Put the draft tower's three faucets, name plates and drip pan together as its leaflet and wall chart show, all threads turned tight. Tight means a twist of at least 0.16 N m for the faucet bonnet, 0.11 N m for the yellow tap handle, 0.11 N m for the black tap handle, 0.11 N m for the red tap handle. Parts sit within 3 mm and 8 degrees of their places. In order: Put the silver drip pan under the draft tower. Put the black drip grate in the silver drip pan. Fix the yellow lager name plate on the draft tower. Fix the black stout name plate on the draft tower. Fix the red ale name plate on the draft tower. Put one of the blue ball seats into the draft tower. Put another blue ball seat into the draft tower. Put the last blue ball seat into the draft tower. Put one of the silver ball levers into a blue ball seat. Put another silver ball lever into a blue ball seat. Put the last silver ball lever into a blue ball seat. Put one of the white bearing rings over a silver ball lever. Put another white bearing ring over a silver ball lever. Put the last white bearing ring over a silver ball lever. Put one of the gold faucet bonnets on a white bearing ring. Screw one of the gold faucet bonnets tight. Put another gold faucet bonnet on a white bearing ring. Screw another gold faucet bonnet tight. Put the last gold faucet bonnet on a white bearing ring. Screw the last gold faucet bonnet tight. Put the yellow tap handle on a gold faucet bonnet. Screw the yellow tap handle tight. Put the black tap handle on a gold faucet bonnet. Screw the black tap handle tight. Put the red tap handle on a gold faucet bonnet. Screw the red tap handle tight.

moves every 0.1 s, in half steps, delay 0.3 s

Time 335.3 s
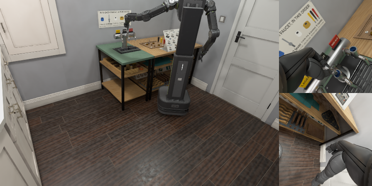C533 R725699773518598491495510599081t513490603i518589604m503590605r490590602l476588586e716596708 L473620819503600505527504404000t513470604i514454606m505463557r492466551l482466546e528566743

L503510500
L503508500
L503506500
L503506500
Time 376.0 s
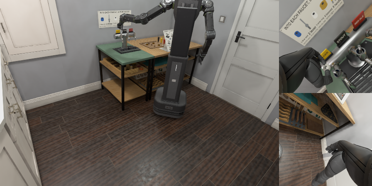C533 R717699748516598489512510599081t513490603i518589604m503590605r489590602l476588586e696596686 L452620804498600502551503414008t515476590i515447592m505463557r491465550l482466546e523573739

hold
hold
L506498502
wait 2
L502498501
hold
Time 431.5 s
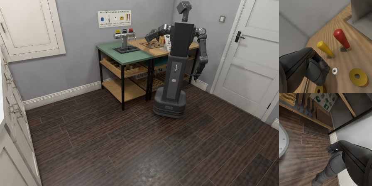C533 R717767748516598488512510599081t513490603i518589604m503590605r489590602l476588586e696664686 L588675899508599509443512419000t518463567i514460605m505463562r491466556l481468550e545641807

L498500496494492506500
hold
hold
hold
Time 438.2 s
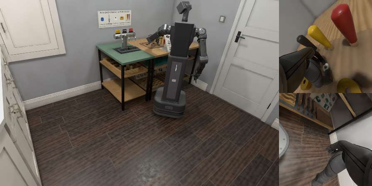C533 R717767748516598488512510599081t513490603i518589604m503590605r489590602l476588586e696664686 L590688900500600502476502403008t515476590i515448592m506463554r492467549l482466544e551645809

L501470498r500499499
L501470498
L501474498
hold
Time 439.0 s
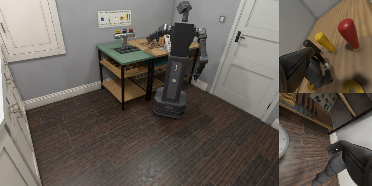C533 R717767748516598488512510599081t513490603i518589604m503590605r489590602l476588586e696664686 L590681900500600502476502403008t515476590i515448592m505462553r492465547l482465543e550643810

R501492498e500492500 L499490497e500490500
R501482498e500482500 L499480497e500480500
R500470500e499470502 L498468499e500470500
R498460499e499460502 L501458498e500460500
R498450499e500452500 L501448498e500452500
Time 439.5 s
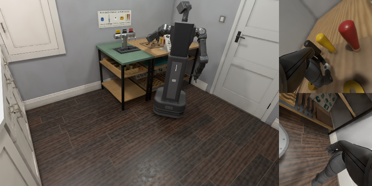C533 R717766748516598488512510599081t513490603i518589604m503590605r489590602l476588586e696662686 L590680900500600502476502403008t515476590i515448592m505462553r492465547l482465543e550642810

R499440497e500444496 L501440498e499446502
R501438498e502442494 L501436498e499444502
R501438498e500444496 L501436498e499444502
R500444500e501446498 L501440498e500446500
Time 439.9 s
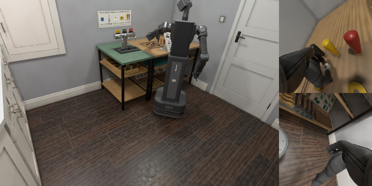C533 R717759748516598488512510599081t513490603i518589604m503590605r490590602l476588586e696657685 L590673900500600502476502403008t515476590i515448592m505462553r492465547l482465543e550637810

R500446500e500446500 L499444497e500448500
R501446498e500446500 L499444497e500446500
R501448498e499448502 L499448497e500446500
R499446497e500446500 L501446498e500446500
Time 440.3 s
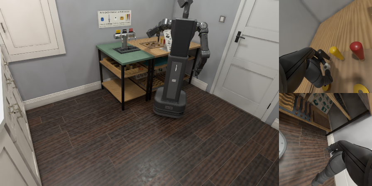C533 R717748748516598488512510599081t513490603i518589604m503590605r490590602l476588586e696645685 L590662900500600502476502403008t515476590i515448592m505462553r492465547l482465543e550625810

R500448500e501448503 L501448498e500448500
R500446500e500446500 L501444498e500446500
R501448498e501448503 L501446498e500448500
R499446497e500446500 L499442497e500446500
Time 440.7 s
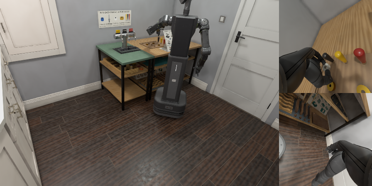C533 R717740748516598488512510599081t513490603i518589604m503590605r489590602l476588586e696638685 L590654900500600502476502403008t515476590i515448592m505462553r492465547l482465543e550618810

R499444497e501446498 L499442497e500446500
R501446498e500446500 L499444497e500446500
R501446498e500446500 L501444498e500446500
R501450498e501448503 L501448498e500448500
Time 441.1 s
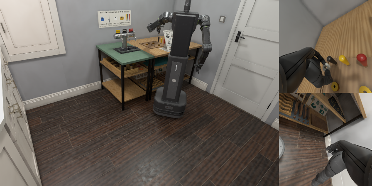C533 R717731748516598488512510599081t513490603i518589604m503590605r489590602l476588586e696629685 L590645900500600502476502403008t515476590i515448592m505462553r492465547l482465543e550609810

R500448500e499448502 L501446498e500448500
R500448500e500448500 L501446498e500448500
R500448500e500448500 L499446497e500448500
R499448497e500448500 L499446497e500448500
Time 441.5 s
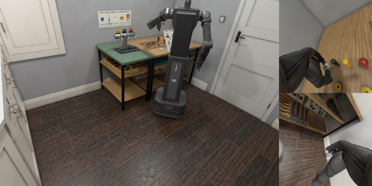C533 R717722748516598488512510599081t513490603i518589604m503590605r490590602l476588586e696620685 L590636900500600502476502403008t515476590i515448592m505462553r492465547l482465543e550600810

R499448497e500448500 L499446497e500448500
R499448497e500448500 L501446498e500448500
R501448498e500448500 L501448498e500448500
R501450498e501448503 L501448498e500448500
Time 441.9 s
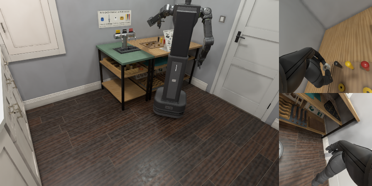C533 R717713748516598488512510599081t513490603i518589604m503590605r490590602l476588586e696611685 L590627900500600502476502403008t515476590i515448592m505462553r492465547l482465543e550591810

R501454498e500450504 L501452498e501450498
R500460500e499454509 L499458497e502454497
R500470500e500466507 L499470497e501464498
R500482500e500480504 L499482497
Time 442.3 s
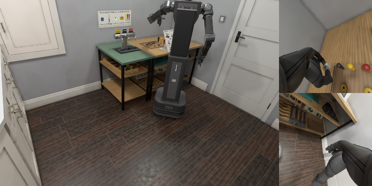C533 R717704748516598488512510599081t513490603i518589604m503590605r489590602l476588586e696603685 L590618900500600502476502403008t515476590i515448592m505462553r492465547l482465543e550582810

hold
L501494498
hold
hold
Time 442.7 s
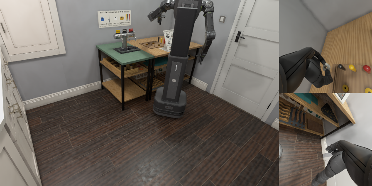C533 R717700748516598488512510599081t513490603i518589604m503590605r490590602l476588586e696596686 L590614900500600502476502403008t515476590i515448592m505462553r492465547l482465543e550576810

hold
L496496495
L479492482498496496500t499496498i501506497r499499500
L456484465498490492500
L427476446496484488500t500497499i501505498
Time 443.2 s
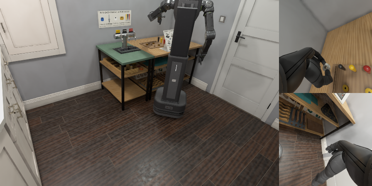C533 R717700748516598488512510599081t513490603i518589604m503590605r489590602l476588586e696596686 L590614900500600502476502403008t515476590i515448592m505462553r492465547l482465543e550575810

R499498497 L407470433494482487500t500498499m500500501r500500501l500500501
L394466425493482486500i501504498
L386464422491480485500m500501502r500501502l501501502
L383462423491478485500
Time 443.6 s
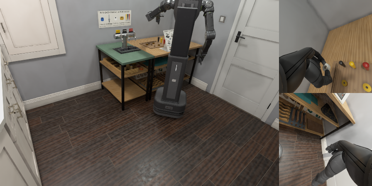C533 R717700748516598488512510599081t513490603i518589604m503590605r489590602l476588586e696596686 L582611894505600501482502402008t514476591i515448592m505462553r491464547l482465543e543575805

L385460427490476482500m500500502
L400462438492478483500t500499499r500500501l500500501
L415466451491480485500e442394449
L427470458493482486500m500500501e455344471
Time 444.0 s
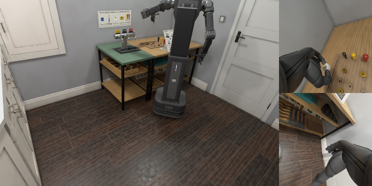C533 R716700748516598488512510599081t513490603i518589604m503590605r489590602l476588586e696596686 L560605880515599498496498400008t514476591i515447592m505463555r491465549l482466545e523563788

L430468465492484490500i500503499e477286495
L420458470494486498500e500286507
L399454469496486507500e514328497
L382462462499484516500r500500501
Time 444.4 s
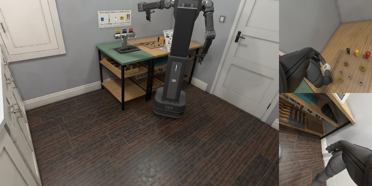C533 R716700748516598489512510599081t513490603i518589604m503590605r489590602l476588586e696596686 L548601873524597496506495400009t514476591i515448592m505463556r491465550l482466545e515548782

L376484449500482522500
L383512435500476522500
L391536421503474518500
L404552413502474515500
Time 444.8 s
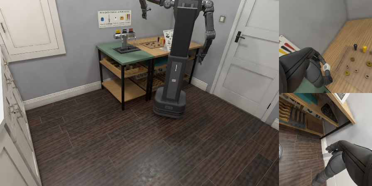C533 R717700748516598488512510599081t513490603i518589604m503590605r489590602l476588586e696596686 L531594867520598496514493401009t514476590i515447592m505463557r491465550l482466545e516517781

L413560409501476513500
L421566409501478510500
L427570413501480510500
L435568423502480511500
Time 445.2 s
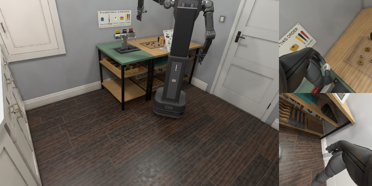C533 R716700748516598488512510599081t513490603i518589604m503590605r489590602l476588586e696596686 L512600855510600500529497404009t514476590i515447592m505463557r491465551l482466545e519506778

L448562436502480511500
L461554449502480511500
L473544464501482510500
L485534476502486508500
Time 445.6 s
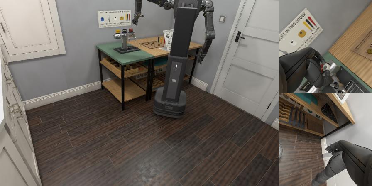C533 R716699748516598489512510599081t513490603i518589604m503590605r489590602l476588586e696596686 L499612840505600502541500409009t514476590i515447592m505463557r491465551l482466545e513513767

L491524487501490506500
hold
hold
L503500499499500502500
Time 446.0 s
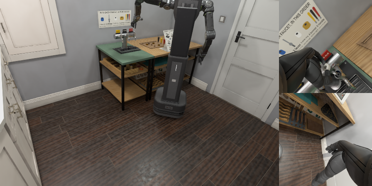C533 R717700748516598489512510599081t513490603i518589604m503590605r489590602l476588586e696596686 L494619834499600504550504414009t514476590i515447592m505463557r491465551l482466545e511522761

hold
hold
hold
hold
